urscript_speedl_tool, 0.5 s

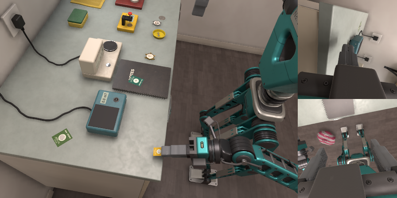R 160 291 512, 0 100 0, 15 0 99, 94. L 106 586 199, -93 35 7, -35 -94 2, 0. Camera 626, 8 83 55, 100 -9 0

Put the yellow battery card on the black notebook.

speedl(in_tool([0.000, 0.000, 0.000, 0.00, 0.00, 0.00]), a=5) # right
rq_move(0) # right
speedl(in_tool([-0.182, 0.029, 0.010, 0.15, -0.29, 0.11]), a=5) # left
rq_move(255) # left
